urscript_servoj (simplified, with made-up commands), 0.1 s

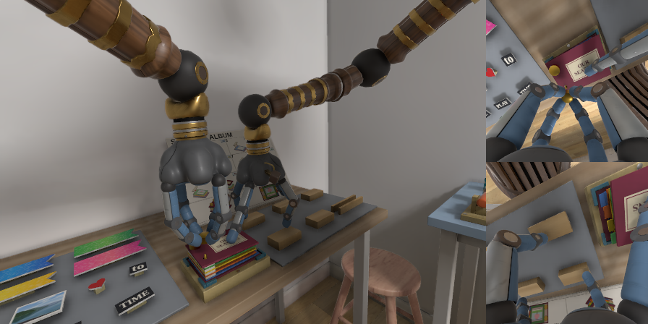R joints -9 58 -101 86 57 -81 61, 409 256 856, 3 -3 -100, 76 65 0, 105, tips 0 -63 179, 153 0 150, 0 62 179, -146 0 158. L joints 107 80 -137 137 46 -69 166, 278 432 917, 0 0 -100, 54 -84 0, 18, tips 0 20 178, 18 0 178, 0 -18 178, -19 1 178. Torso joints 509. Base. Camera -126 466 1125, 94 -29 -19, -31 -95 -8
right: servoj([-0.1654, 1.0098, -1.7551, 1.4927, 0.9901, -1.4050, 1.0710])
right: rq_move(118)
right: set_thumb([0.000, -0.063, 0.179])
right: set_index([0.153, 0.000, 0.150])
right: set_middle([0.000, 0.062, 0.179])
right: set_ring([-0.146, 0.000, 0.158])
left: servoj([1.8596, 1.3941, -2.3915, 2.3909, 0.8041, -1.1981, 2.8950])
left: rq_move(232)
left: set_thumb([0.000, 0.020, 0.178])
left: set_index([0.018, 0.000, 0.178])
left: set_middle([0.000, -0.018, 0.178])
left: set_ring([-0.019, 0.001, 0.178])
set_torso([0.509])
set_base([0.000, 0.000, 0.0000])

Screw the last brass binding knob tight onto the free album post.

right: servoj([-0.1728, 1.0115, -1.7562, 1.4877, 0.9882, -1.4115, 1.0761])
right: rq_move(117)
right: set_index([0.155, 0.001, 0.146])
right: set_ring([-0.145, 0.000, 0.158])
left: servoj([1.8583, 1.3950, -2.3912, 2.3907, 0.8046, -1.1977, 2.8940])
left: rq_move(251)
left: set_thumb([0.000, 0.013, 0.174])
left: set_index([0.009, 0.001, 0.173])
left: set_middle([0.001, -0.010, 0.174])
left: set_ring([-0.010, 0.001, 0.174])
set_base([0.000, 0.000, 0.0002])
